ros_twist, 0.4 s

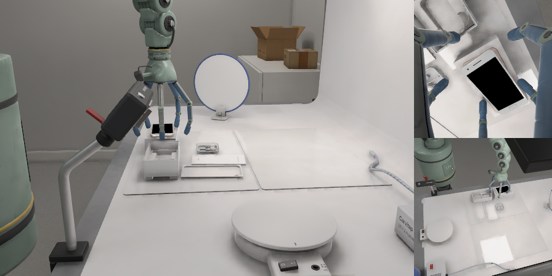R 566 69 66, 0 0 -100, 67 75 0, 123, tips 0 -65 191, 66 -21 192, 41 56 192, -41 56 192, -66 -21 192. Camera -144 -754 368, 70 65 -29, 67 -74 -1

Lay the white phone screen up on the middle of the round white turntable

twist: {linear: {x: 0.001, y: 0.000, z: -0.004}, angular: {x: 0.00, y: 0.00, z: 0.00}}
gripper: {position: 0.113}
thumb: {thumb_x: 0.000, thumb_y: 0.007, thumb_z: 0.000}
index: {index_x: -0.033, index_y: 0.012, index_z: 0.000}
middle: {middle_x: 0.005, middle_y: 0.003, middle_z: 0.000}
ring: {ring_x: -0.004, ring_y: 0.005, ring_z: 0.000}
little: {little_x: 0.033, little_y: 0.011, little_z: 0.000}
